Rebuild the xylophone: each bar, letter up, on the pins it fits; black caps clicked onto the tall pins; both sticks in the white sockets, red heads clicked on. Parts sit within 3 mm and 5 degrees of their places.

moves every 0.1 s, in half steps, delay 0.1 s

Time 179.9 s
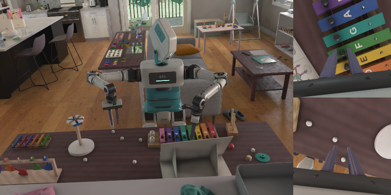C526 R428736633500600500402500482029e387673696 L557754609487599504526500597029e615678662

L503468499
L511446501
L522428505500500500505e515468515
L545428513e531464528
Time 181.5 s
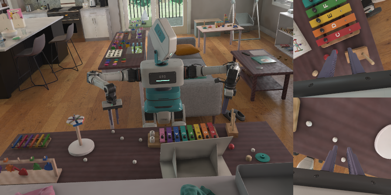C526 R428736633500600500402500482029e387673696 L612718623486599503526500597034e642670691

L578512519
L550524513
L521528507
L506518501
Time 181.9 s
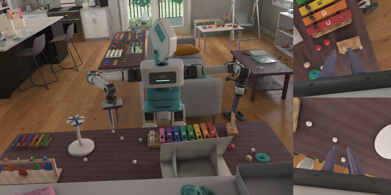C526 R428736633500600500402500482029e387673696 L628719628486599503526500597034e646672697

hold
hold
L498512499
L500526500
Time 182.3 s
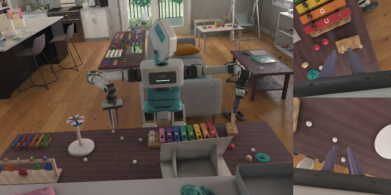C526 R428736633500600500402500482029e387673696 L629722628487599504526500597034e646673698

L502546501
L500560500
L500562500
L500554500
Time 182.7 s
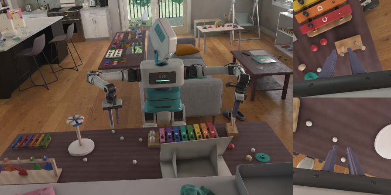C526 R428736633500600500402500482029e387673696 L629731628487599504526500597034e647676699

L500538500
L500526500
hold
L500504500
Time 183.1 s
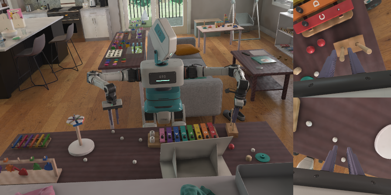C526 R428736633500600500402500482029e387673696 L629740628487599504526500597034e648679700

hold
hold
L500500500500500500466
hold
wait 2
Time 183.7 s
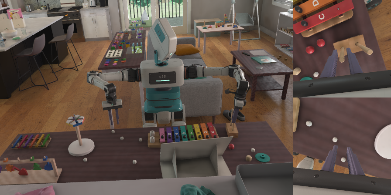C526 R428736633500600500402500482029e387673696 L629741628487599504526500597017e648679700

hold
hold
L500490500
L500474500
L498448499
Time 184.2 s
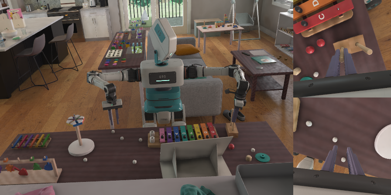C526 R428736633500600500402500482029e387673696 L629740628487599504526500597011e648679700

L498422499e493474492
L479412498500498500500e489466487
L446422496500496500500e485468481
L420444493500496500500e482472474
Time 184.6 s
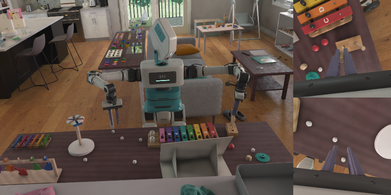C526 R428736633500600500402500482029e387673696 L627725627486599503525501597011e647674698

L403466491502496501500
L396482492502496501500
L392492490500496500500
L392498490499496502500
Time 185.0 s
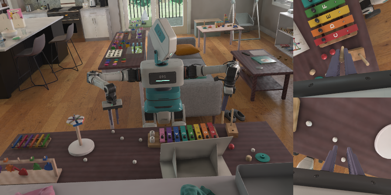C526 R428736633500600500402500482029e387673696 L607716626487599503522500598011e642669691

L391500492501496503500e466478461
L392500490499496502500
L392498490499496502500
L391500492499496502500
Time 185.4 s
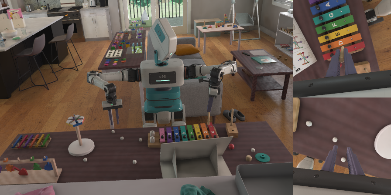C526 R428736633500600500402500482029e387672696 L583716623487599502519500598011e634664682

L392500490500496500500e443482454
L392500490500496500500e436478454
L392498490499496502500e432482457
L394500491499496502500e429486460
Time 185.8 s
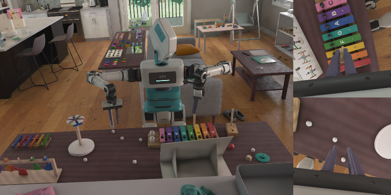C526 R428736633500600500402500482029e387672696 L558716621487599502516500599011e621660671

L394500491499496502500e423490461
L392500490499496502500e417490465
L392498490499496502500e412492469
L392498490499496502500e409492476
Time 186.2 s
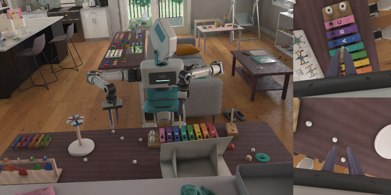C526 R428736633500600500402500482029e387673696 L534716619487599502513500599011e603657662

L392500490499496502500e404496480
L394504491500496500500e401502486
L394510491497496501500e399508489
L399524489497496501500e404518496
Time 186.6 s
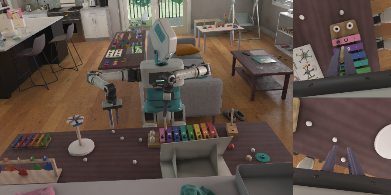C526 R428736633500600500402500482029e387672696 L510716617487599502510499600011e581657657

L410540490499496502500e412526498
L436546493499496502500
L468542496497496501500
L490530497
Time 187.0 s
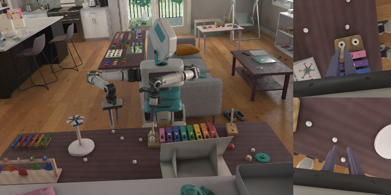C526 R428736633500600500402500482029e387672696 L491723615487599501507499600011e562662657

L498514499
hold
hold
L501510498
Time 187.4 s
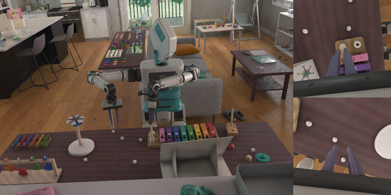C526 R428736633500600500402500482029e387672696 L489727615486599500505500600011e561664656

L503524499
L503532499
L500534500
L500532500
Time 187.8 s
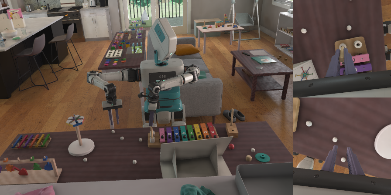C526 R428736633500600500402500482029e387672696 L490732615486599501506500600011e562666655

L500526500
L500516500
hold
hold
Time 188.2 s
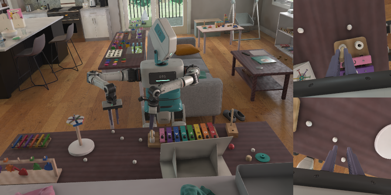C526 R428736633500600500402500482029e387672696 L490737615486599501505500600011e562669654

L500502500500500500521
hold
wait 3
L501500498
hold
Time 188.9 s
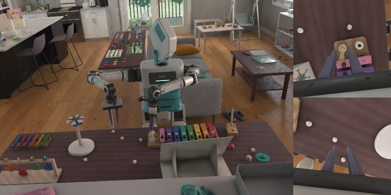C526 R428736633500600500402500482029e387672696 L489738615486599501505500600032e562669654

hold
L500490500
L500474500
L500450500e494474508
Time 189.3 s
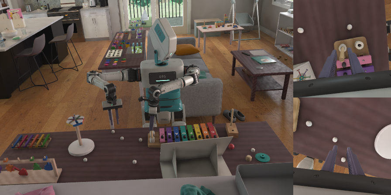C526 R428736633500600500402500482029e387672696 L490737615486599501505500600032e562669655

L499424502e484462512
L508408502501500498500e492458516
L522406505e503456515
L547420509501500498503e535456512
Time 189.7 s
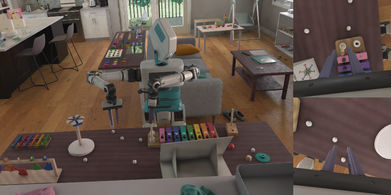C526 R428736633500600500402500482029e387672696 L490721615487599501506500600032e561661657

L577446516499500497500
L597470518500500496500
L605486520
L604496522e604488513
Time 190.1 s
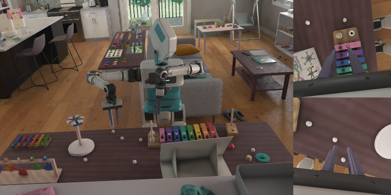C526 R428736633500600500402500482029e387673696 L506708618489599500505501600035e575653659

L607500521502500496500e598490521
L607502521e594500523
L605504520502500496500e590506528
L605504520500500496500e587508533
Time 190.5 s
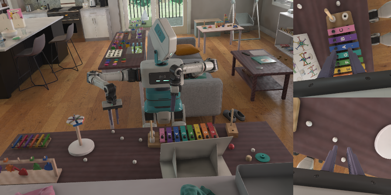C526 R428736633500600500402500482029e387673696 L529708623490599500505500600035e598652663

L606502523e582510537
L606502523502500496500e578512542
L605502520502500496500e572516543
L605502520500500496500e569518546
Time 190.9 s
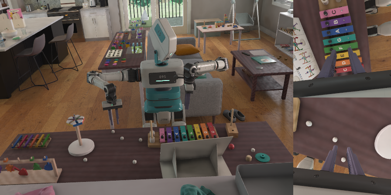C526 R428736633500600500402500482029e387673696 L553708627492600500505500600035e618654672

L604502522e563520547
L604502522502500496500e559524550
L605504520502500496500e554524552
L605502520500500496500e549524553
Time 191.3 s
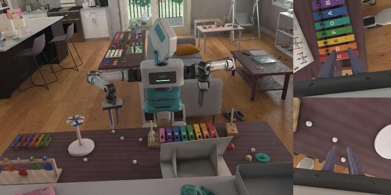C526 R428736633500600500402500482029e387673696 L576709632494600500505500600035e633659683

L605502520500500496500e544526553
L604502522500500496500e540528553
L607502521e535528553
L605508520500500496500
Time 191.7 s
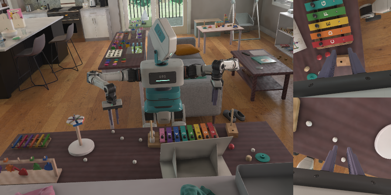C526 R428736633500600500402500482029e387673696 L600709637496600500505500600035e643665696

L603514519
L596526520500500496500
L586542517500500496500
L561548512500500496500
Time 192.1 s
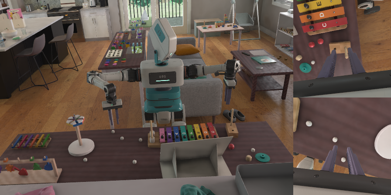C526 R428736633500600500402500482029e387673696 L623713642498600500505500600035e650673707

L531542505
L511528501
L502512501501500498500
L500502500
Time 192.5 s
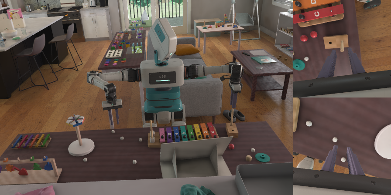C526 R428736633500600500402500482029e387673696 L631722643499600500505500600035e652678712

hold
hold
L500512500
L500526500
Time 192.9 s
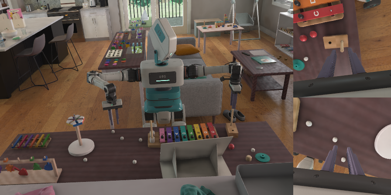C526 R428736633500600500402500482029e387673696 L632722643500600500505500600035e652678712

L500546500
L501560498
L500560500
L500552500
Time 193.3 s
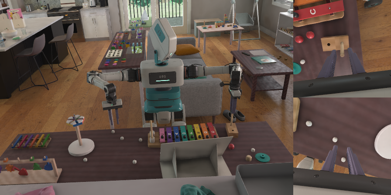C526 R428736633500600500402500482029e387673696 L632733643500600501505499600035e652681713

L500540500
L500526500
L500512500
hold
